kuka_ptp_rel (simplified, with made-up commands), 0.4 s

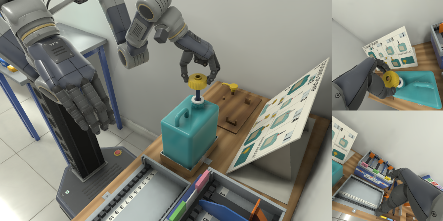R joints -24 52 21 106 -22 -116 -11, 517 -152 397, 0 0 -100, 100 0 0, 96, tips 15 -12 123, 21 106 124, 4 106 125, -13 107 122, -28 104 102. L joints -10 36 -5 99 -26 -108 37, 530 179 293, 0 1 -100, -81 -59 0, 47, tips 16 -15 125, 24 -77 125, 6 -76 125, -10 -43 56, -22 -42 51. Torso joints 692. Base. Camera 878 -307 694, -53 53 -66, 74 67 -5

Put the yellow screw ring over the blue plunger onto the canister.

L: PTP_REL {A1 0.29, A2 -1.39, A3 0.18, A4 -0.35, A5 0.24, A6 1.75, A7 0.45}
L: GRIP(31.8)
